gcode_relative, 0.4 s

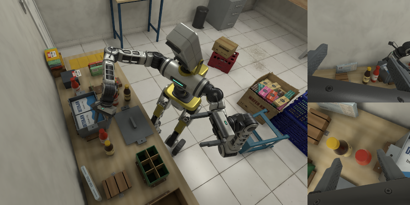R 582 -167 222, 52 15 -84, 28 -96 0, 65. L 421 266 497, 76 -65 -7, -65 -76 -5, 110. Base. Camera 790 282 1067, -50 -32 -81, -64 76 9

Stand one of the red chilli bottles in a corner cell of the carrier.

T1 G91 G1 X13.3 Y2.5 Z-1.3 A0.3 B-0.4 C-2.9 S65.1
